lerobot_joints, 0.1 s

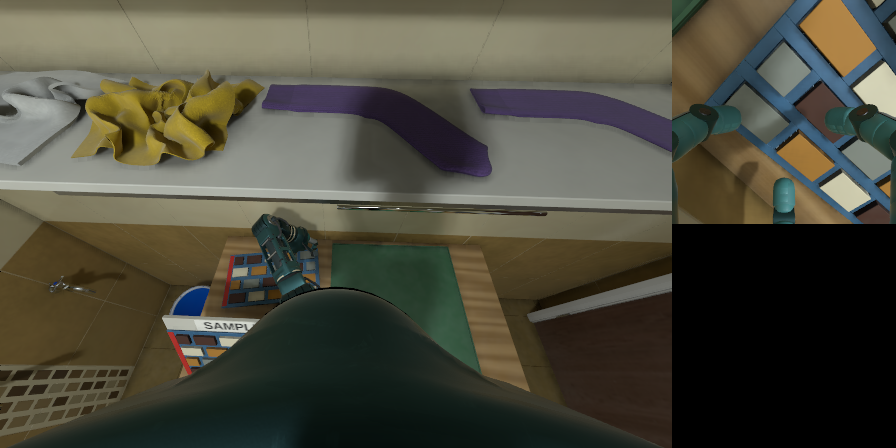R joints -29 22 72 -40 -99 -86, 474 139 65, -1 -1 -100, -35 94 -1, 71, tips 0 -45 152, 37 22 151, -37 22 151. Torso joints 779. Base. Head 0 57. Camera 100 0 861, 54 0 -84, 0 -100 0
{"j1.pos": -29.3, "j2.pos": 22.1, "j3.pos": 72.1, "j4.pos": -40.4, "j5.pos": -99.3, "j6.pos": -86.4, "grip.pos": 48, "thumb_x.pos": 0.0, "thumb_y.pos": -44.8, "thumb_z.pos": 151.9, "index_x.pos": 37.3, "index_y.pos": 21.6, "index_z.pos": 150.8, "middle_x.pos": -37.3, "middle_y.pos": 21.5, "middle_z.pos": 150.8, "t1.pos": 779.3, "forward.pos": 0.0, "left.pos": 0.0, "turn_left.pos": 0.0, "pan.pos": 0.1, "tilt.pos": 57.3}

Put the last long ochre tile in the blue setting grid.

{"j1.pos": -26.6, "j2.pos": 17.5, "j3.pos": 85.0, "j4.pos": -40.7, "j5.pos": -98.2, "j6.pos": -100.2, "grip.pos": 51, "thumb_x.pos": 0.0, "thumb_y.pos": -45.4, "thumb_z.pos": 152.2, "index_x.pos": 39.5, "index_y.pos": 22.9, "index_z.pos": 152.1, "middle_x.pos": -38.6, "middle_y.pos": 22.1, "middle_z.pos": 151.8, "t1.pos": 779.3, "forward.pos": 0.0, "left.pos": 0.0, "turn_left.pos": 0.0, "pan.pos": 0.2, "tilt.pos": 57.3}
